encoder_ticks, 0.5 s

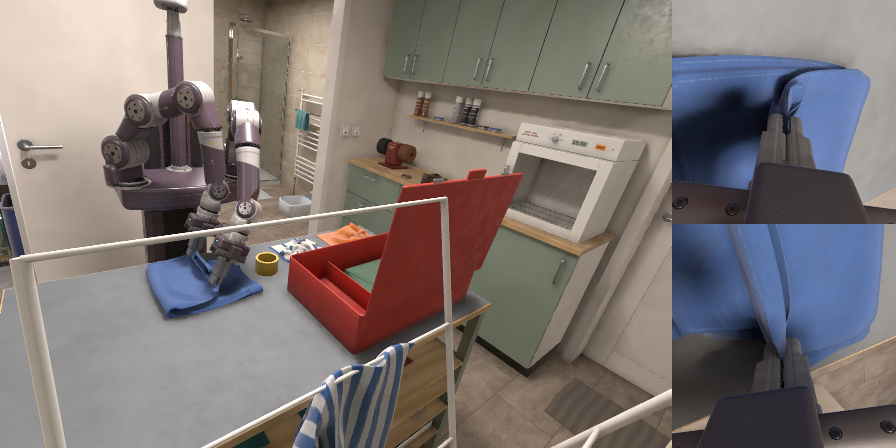R joints -43 32 25 115 -36 27 79, 290 -61 895, 0 -36 -93, -1 -93 36, 7. L joints -19 30 51 69 67 27 -43, 478 -55 895, 14 -49 -86, -7 -87 49, 5. Torso joints 752. Base. Camera 1310 -360 1462, -70 61 -38, 61 78 13
1564,2414,2331,3357,1635,2357,2941,7,1828,2389,2624,2834,2807,2354,1561,5,752,0,0,2048

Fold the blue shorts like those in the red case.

1598,2405,2361,3368,1608,2262,2940,5,1850,2397,2685,2779,2884,2383,1464,4,752,0,0,2048
